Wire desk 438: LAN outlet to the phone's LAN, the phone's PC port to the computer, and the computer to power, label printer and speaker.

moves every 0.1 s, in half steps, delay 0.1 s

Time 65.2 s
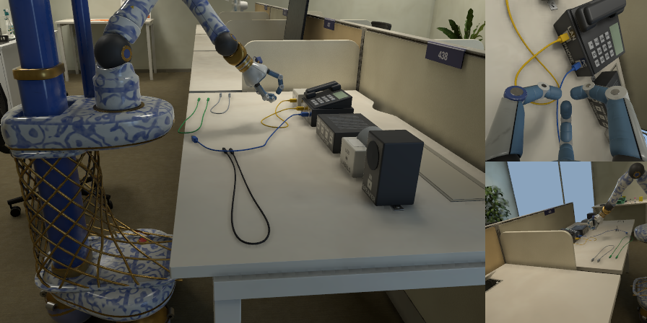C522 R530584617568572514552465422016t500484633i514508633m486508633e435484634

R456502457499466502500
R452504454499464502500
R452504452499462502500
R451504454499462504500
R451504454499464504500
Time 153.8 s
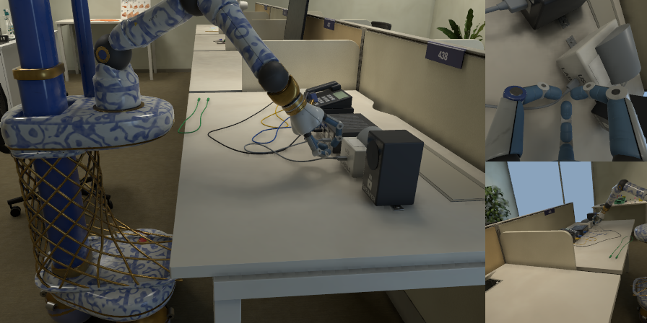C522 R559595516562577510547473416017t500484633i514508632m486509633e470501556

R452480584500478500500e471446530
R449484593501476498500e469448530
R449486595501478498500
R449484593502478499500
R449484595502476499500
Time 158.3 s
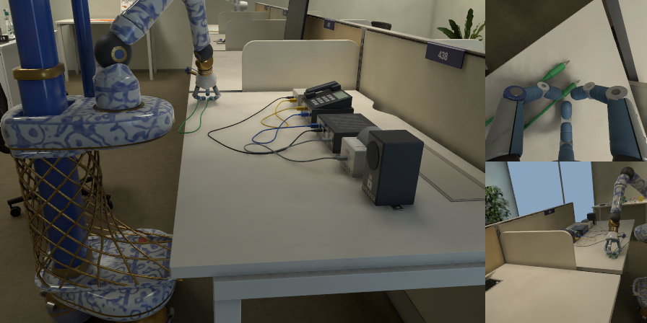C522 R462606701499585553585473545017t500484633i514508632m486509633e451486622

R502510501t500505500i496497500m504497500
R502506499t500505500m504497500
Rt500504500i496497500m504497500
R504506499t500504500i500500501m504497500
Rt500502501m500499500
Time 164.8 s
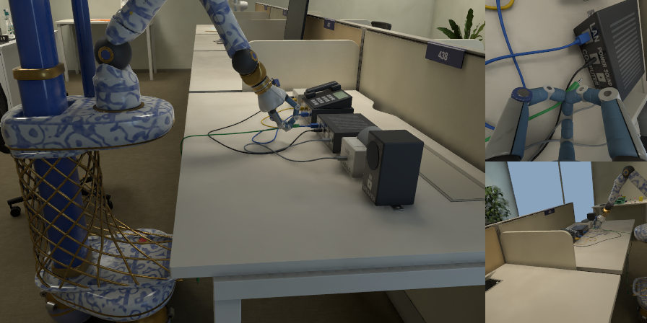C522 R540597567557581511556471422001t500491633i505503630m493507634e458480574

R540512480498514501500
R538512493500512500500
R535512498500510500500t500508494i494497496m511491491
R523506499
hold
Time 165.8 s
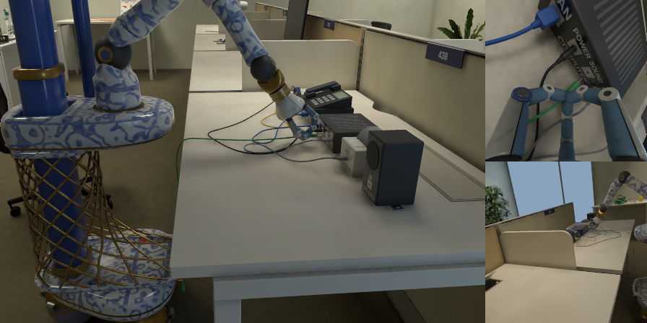C522 R552601561557582503546471416001t500491633i505503630m493507634e465488572

hold
hold
hold
hold
hold
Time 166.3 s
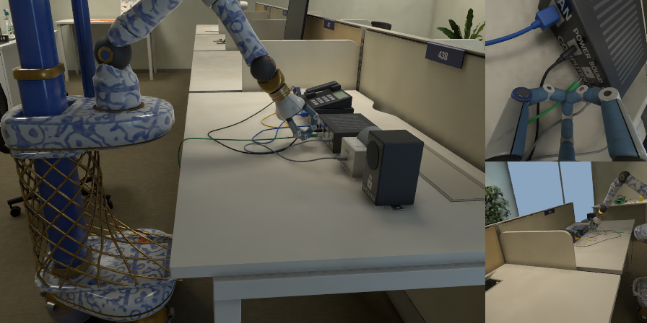C522 R552601561557582503546471416001t500491633i505503630m493507634e465488572

hold
R502498501500502500500
R505498503
R507496504500502500500
R509496503500504500500
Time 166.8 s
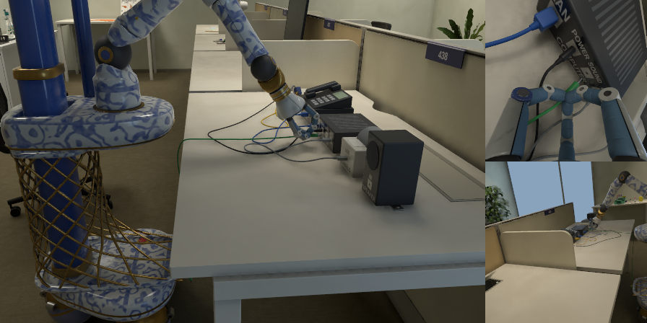C522 R553601562557582503545471415001t500491633i505503630m493507634e466488573

R507496504500504500500
R507496502500504500500
R508500500
R510504499
R510506497
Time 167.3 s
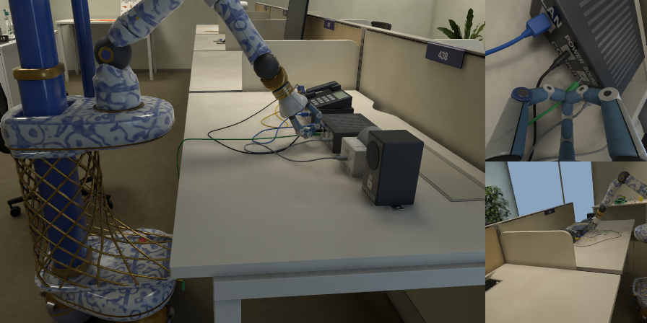C522 R555600562557582501542471414001t500491633i505503630m493507634e466489575

R507506496
R510502497
R511498501
R507496504t500509494i493496496m511491490
Rt500510493i492495494m513490488
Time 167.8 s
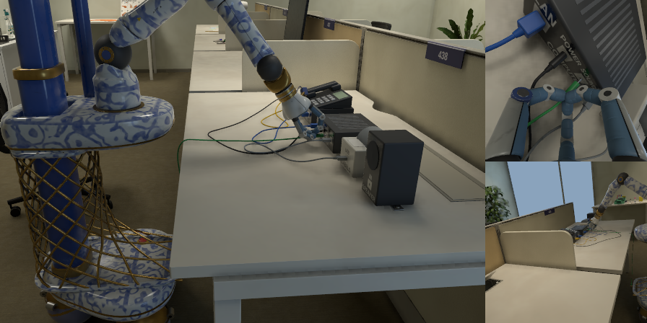C522 R557601562557582501543471414001t500491633i505503630m493506634e468491576

Rt500511492i491495493m514490487
Rt500512491i490495492
hold
hold
hold
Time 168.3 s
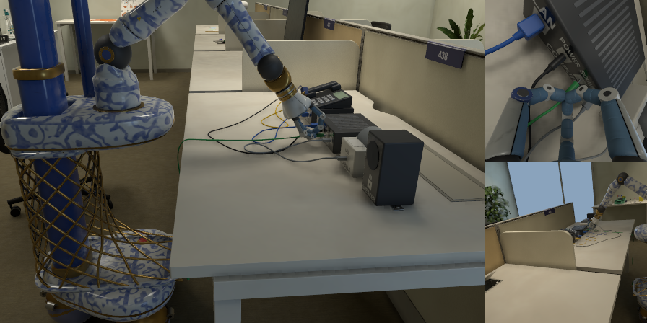C522 R557601562557582501542471414001t500491633i505503630m493506634e468490576

hold
hold
hold
hold
hold
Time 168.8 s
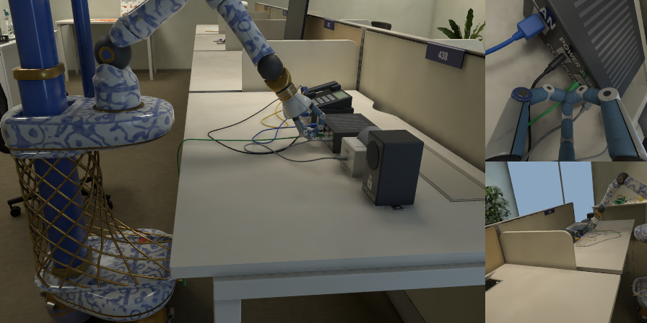C522 R557601562557582501542471414000t500491633i505503630m493507634e468490576

R511500501501500496500t500514489i488493489m518488483
R515502502500500492500t500521481i479488477m526483469
R515502502501500489500t500526475i474485469m530480459e502506485
R520500502500500487500i475485468m530480458e506508506
R526498503t500526475e507510504
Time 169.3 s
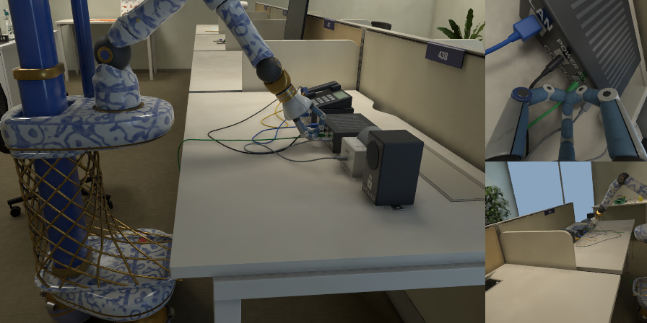C522 R559601562561579501541470414000t500491633i504503629m492507634e468491572

R525500501i475485469m531480458e507510496
Re506508494
R521500502
R515500502
R509500501
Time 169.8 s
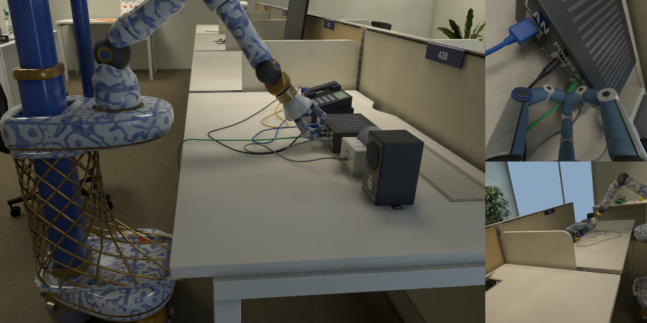C522 R560601562563578501540468414000t500491633i504503629m492507634e468492573

R502500499
R498500499
hold
Rt500525476i476485471m530480460
Rt500522480i479487476m528481466
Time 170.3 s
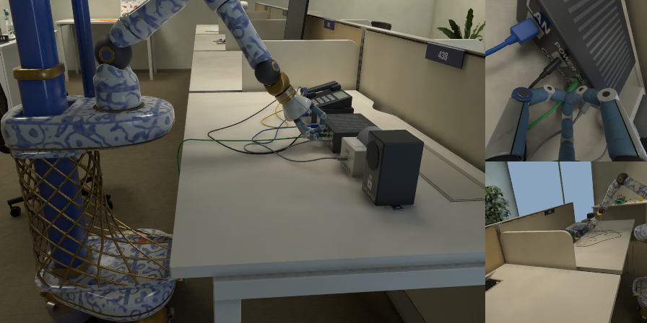C522 R560601562564577501540468414000t500492633i504503629m492507634e469491575

Rt500520482i481488480m525483471
Rt500520483
hold
hold
hold
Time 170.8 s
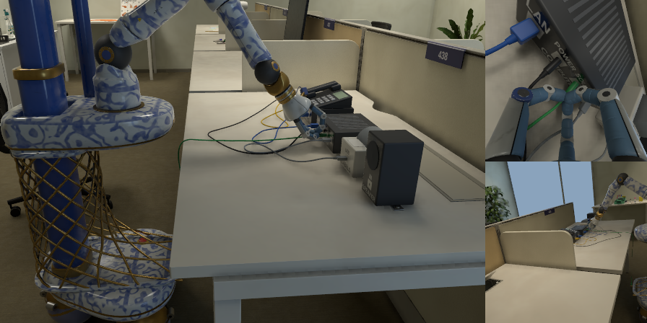C522 R559601562564577501540468414000t500492633i504503630m493507634e468491575

hold
Rt500523480i478487476m528482467
Rt500525477i476486472m529480462
hold
R499500498t500521480i479487476m527482467
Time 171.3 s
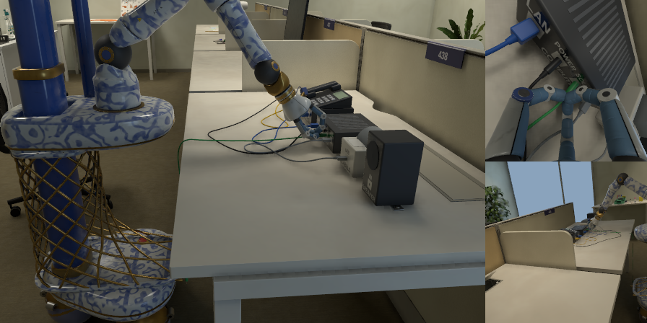C522 R559601562564577501540468414000t500492633i504503630m493507635e468491575

Rt500510490i490494490m515489483
Rt500497497i505502500m499498495
Rt500492499i510505503m493501498
R498500501m492501499
Ri506504503m494502501
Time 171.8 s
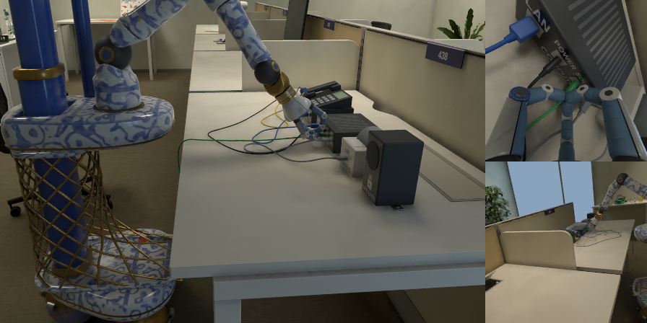C522 R559601562564577501540468414005t500489631i508504630m492506631e468491575

Rm498501501
hold
hold
hold
hold
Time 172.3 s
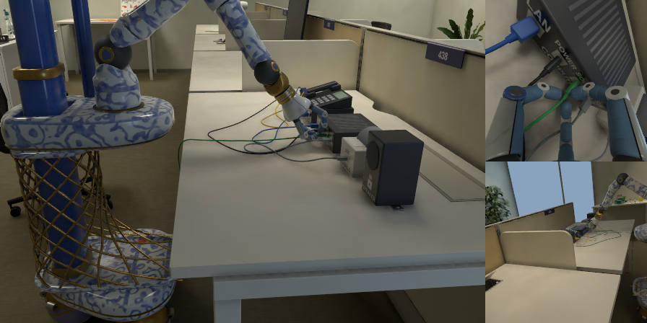C522 R559601562564577501540468414016t500484632i514508633m486508633e468491575

hold
hold
Rt500500501
hold
hold
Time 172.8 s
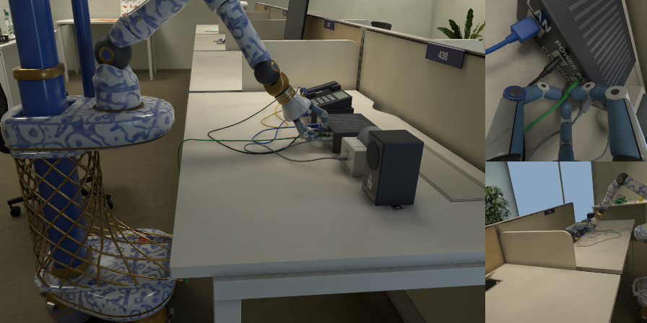C522 R559601562564577501540468414016t500484633i514508633m486508633e468491575

hold
hold
hold
Rt500500499
hold
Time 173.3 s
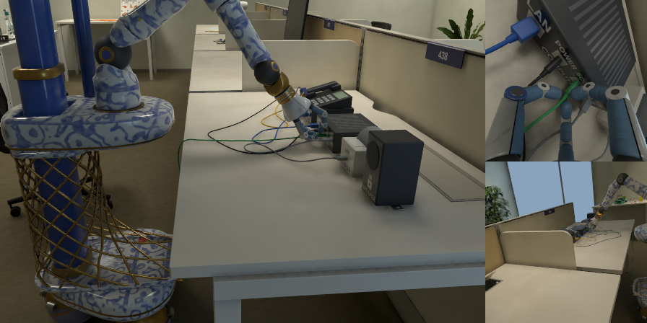C522 R559601562564577501540468414016t500484633i514508633m486508633e468491575

hold
hold
hold
hold
hold
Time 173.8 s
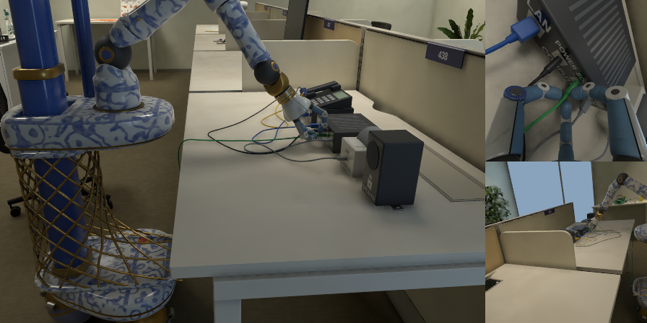C522 R559601562564577501540468414016t500484632i514508633m486508633e468491575

hold
hold
hold
hold
hold
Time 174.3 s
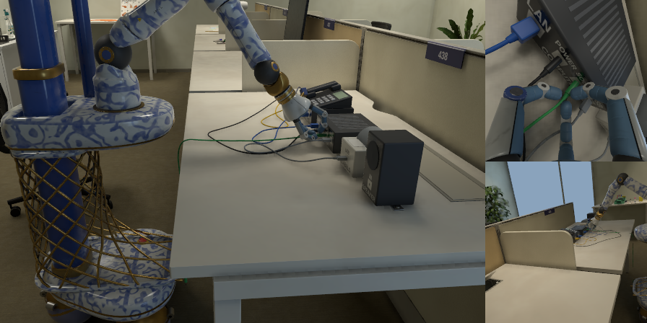C522 R559601562564577501540468414016t500484632i514508633m486508633e468491575

hold
hold
hold
hold
hold
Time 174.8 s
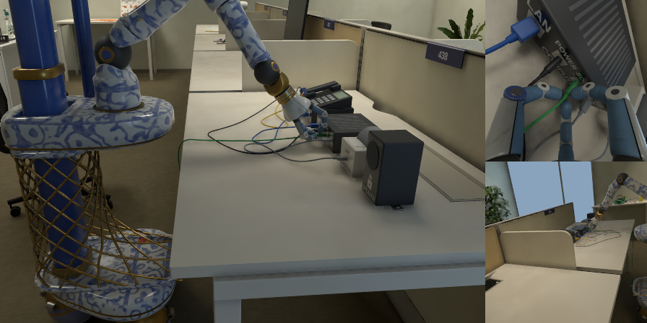C522 R559601562564577501540468414016t500484632i514508633m486508633e468491575

hold
hold
hold
hold
hold
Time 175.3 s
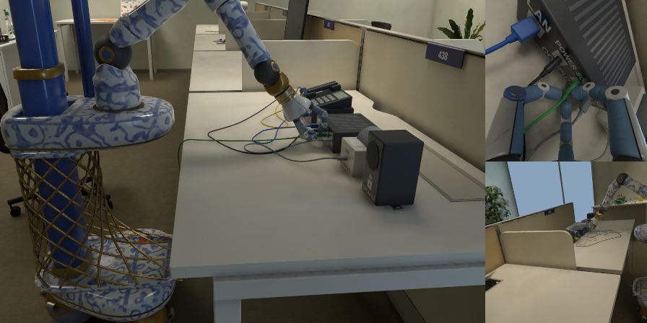C522 R559601562564577501540468414016t500484632i514508633m486508633e468491575

hold
hold
hold
hold
hold
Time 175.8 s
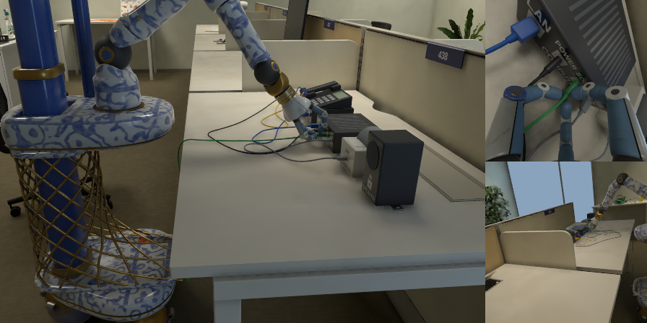C522 R559601562564577501540468414016t500484632i514508633m486508633e468491575

hold
hold
hold
hold
hold
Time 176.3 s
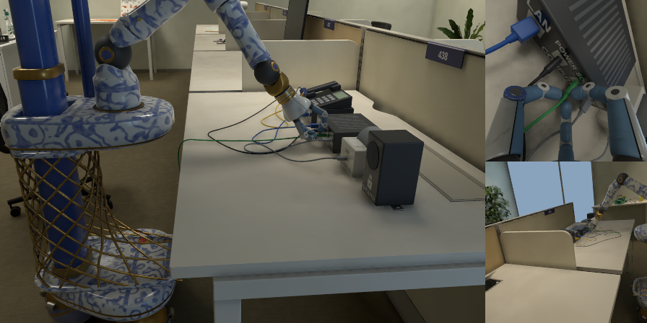C522 R559601562564577501540468414016t500484632i514508633m486508633e468491575

hold
R489482499
R477464499
R466458498499502498500
R461460495499504496500
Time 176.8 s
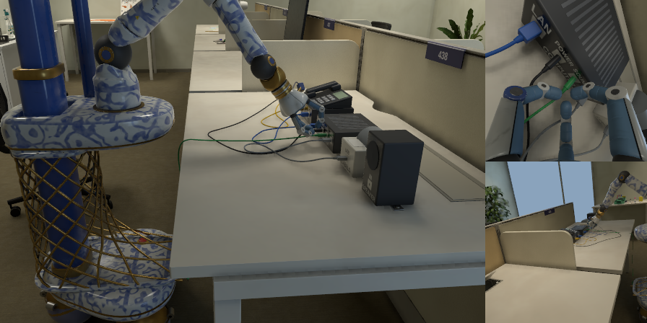C522 R556596562564577501540468414016t500484632i514508633m486508633e466488575

R450458494499506496500
R439456493500508494500e452456527
R434456495500508492500e447456526
R436458495500508492500
R444462494498508494500
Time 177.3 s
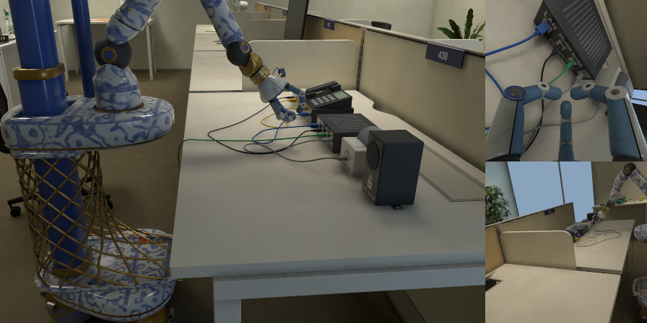C522 R540584560569572497532465412016t500484632i514508633m486508633e454476583

R456472494499506496500
R477486499
hold
R500500500
hold
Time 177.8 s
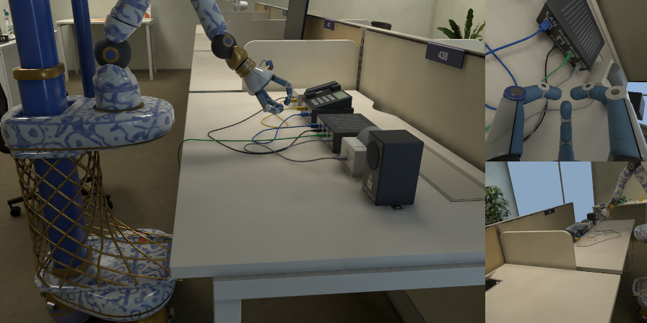C522 R533579559571570494528464411016t500484632i514508633m486508633e445470586

hold
B499498502
B497494506
B494489510
B492484514
B490480518
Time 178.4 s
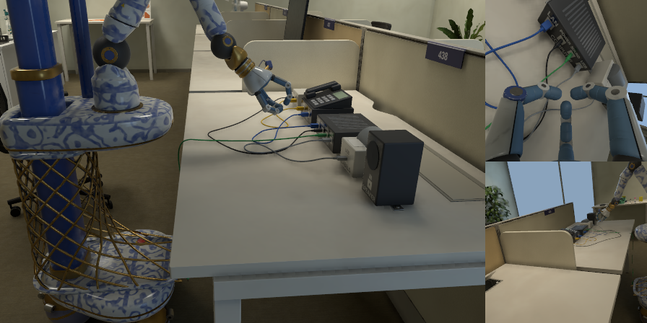C522 R532579559571571495529464411016t500484632i514508633m486508633e444470584

B488477522
B486473525
B484469528
B482465531
B481462534
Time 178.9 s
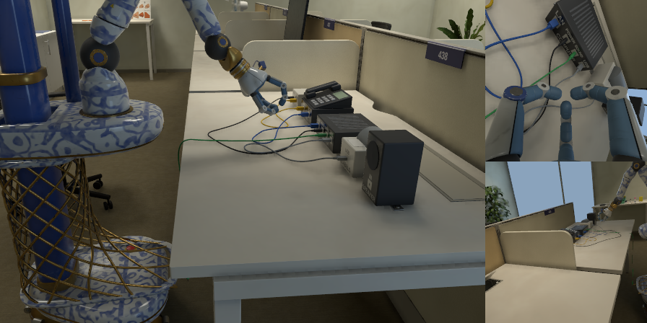C522 R528579557571571501537464414016t500484632i514508633m486508633e438470574

B480460537
B479458539
B478456541
B478454541
B477453542
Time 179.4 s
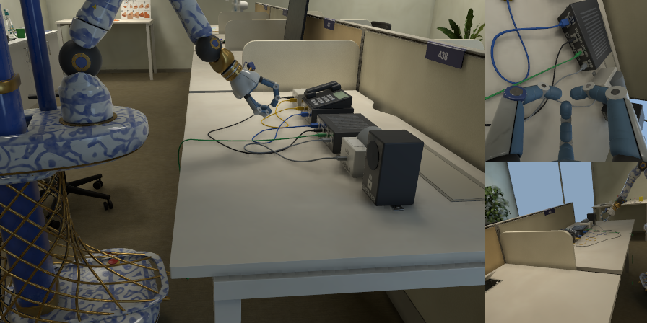C522 R522579554570571512549464420016t500484632i514508633m486508633e431470558

B477453543
B477453544
B477453543
B477453542
B478454541
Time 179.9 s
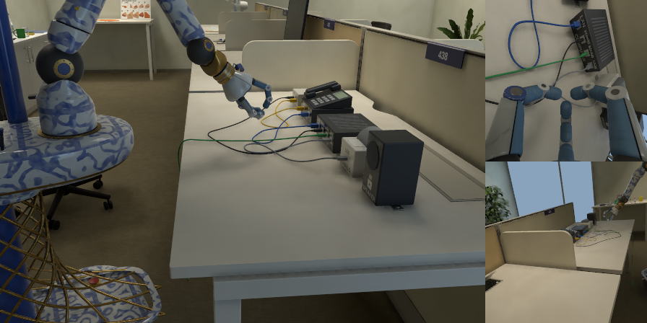C522 R516579550567571522560464429016t500484632i514508633m486508633e425470538

B479456540
B479459538
B480461536
B482464533
B484467530
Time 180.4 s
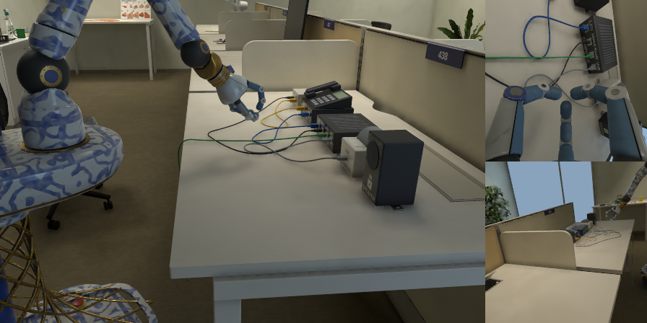C522 R511579544563571532571464439016t500484632i514508633m486508633e423470519

B485471527
B486474524
B489478520
B491482516
B493487512
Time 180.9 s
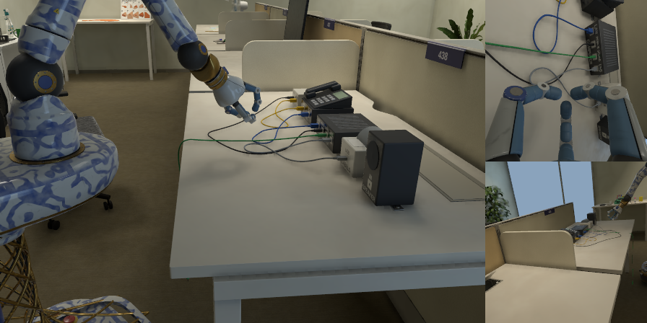C522 R508579539559571539577464447016t500484632i514508633m486508633e423470506

B495491508
hold
hold
hold
hold
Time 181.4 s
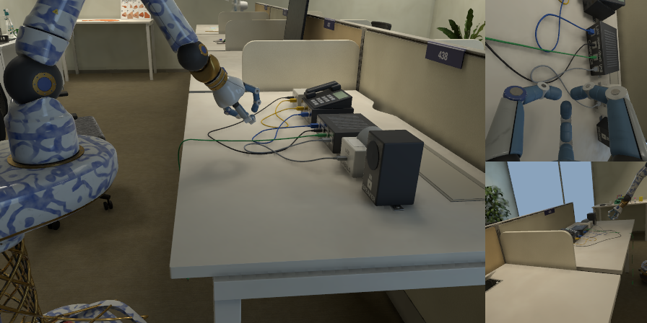C522 R508579538558571540578464449016t500484632i514508633m486508633e424470503

R496500501
R480502508492494494500
R462506514484488488500
R448508520478486484500e445504552
R439508521476484482500e427510568
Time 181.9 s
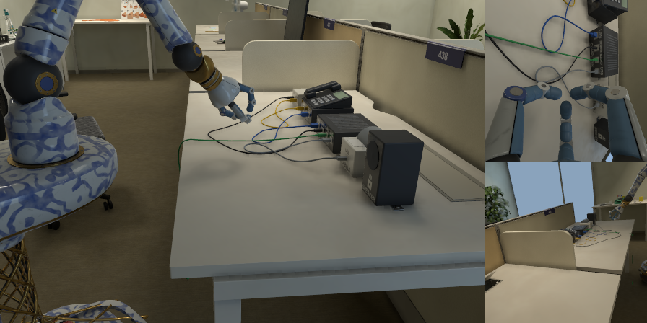C522 R505580540559570539579460453016t500484632i514508633m486508633e420470506

R436508524475482480500e411518573
R438508523473482481500e401528574
R439508525472484483500e391538573
R437508526472484483500e382546567
R437508526472482483500e377556556
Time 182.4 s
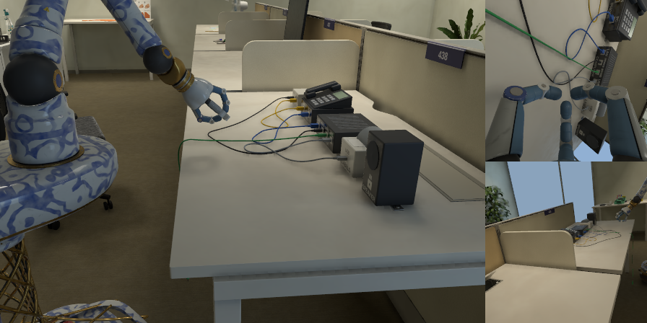C522 R487582546565569532575437481016t500484632i514508633m486508633e395476525

R437508527472482483500e375562542
R437508527472484483500e378562525
R437510527471484486500e386560510
R436510524469484487500e394554495
R435508520469484487500e407544482
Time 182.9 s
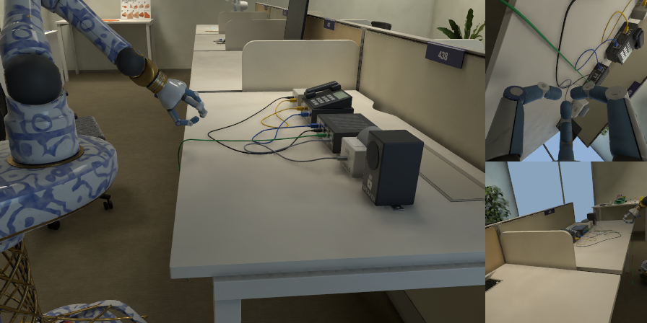C522 R469584552571566525566425511016t500484632i514508633m486508633e363491534

R435510520469486488500e425530473
R438510523470486490500e444514469
R440510522470484490500
R444512521468484491500
R448518520468484491500
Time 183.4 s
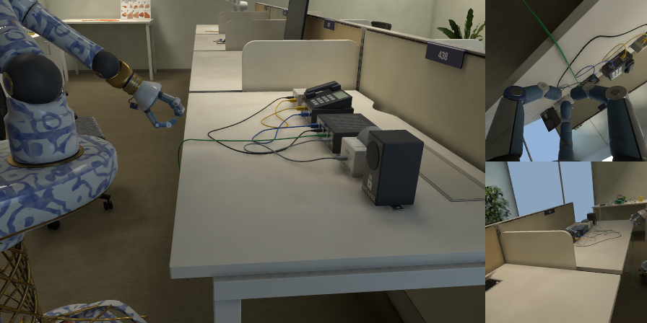C522 R452587558575563517553426542016t500484632i514508633m486508633e343498527

R455524518469484493500
R461530516469484493500e504502505
R469536514469482495500e500516513
R476542511469482495500
R481546508469482495500
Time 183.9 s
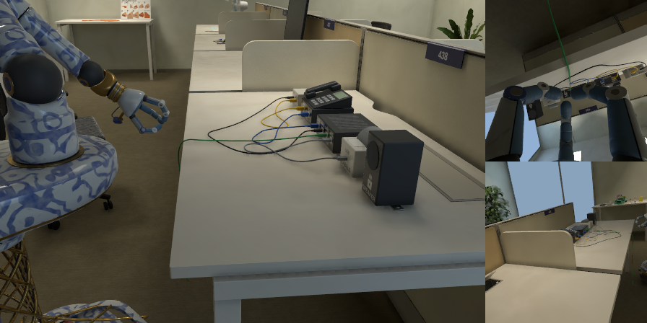C522 R440594563578561511538440570016t500484632i514508633m486508633e343498526

R487552506469482495500
R492556507472480496500
R497562505472480496500
R501564502470480497500e494562529
R503566503470480497500e494566527
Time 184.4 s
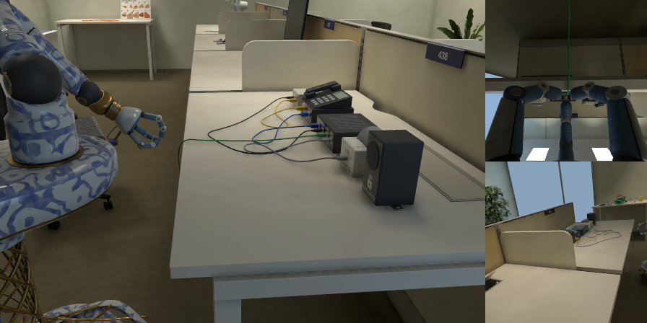C522 R437609564580559508520461590016t500484632i514508633m486508633e343509534

R505566503472478496500e499564525
R504566501472480496500e503560524
R504566501470480497500
R502566501470480497500
R504566501470480497500
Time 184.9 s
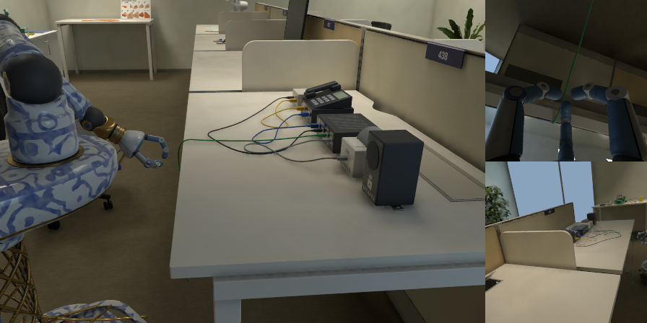C522 R438625565582557507502485599016t500484632i514508633m486508633e343526541

R505566503470480497500e513562517
R505566503470480497500e512562513
R504566501472480496500e520556517
R502566501470480497500
R503566503470482497500e527552515
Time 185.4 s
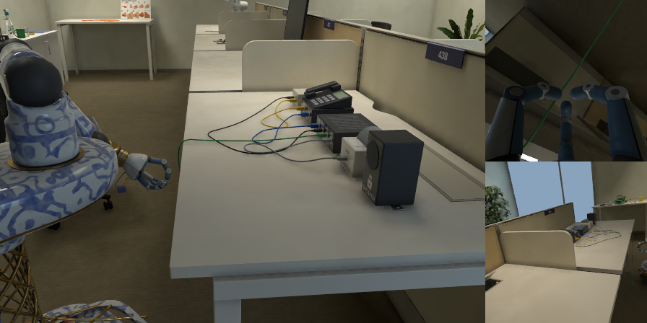C522 R439646566584555506482518597016t500484632i514508633m486508633e348542546

R504564501472482496500
R502550501476484497500
R502536501483490499500
R502520499492494500500
R500506500
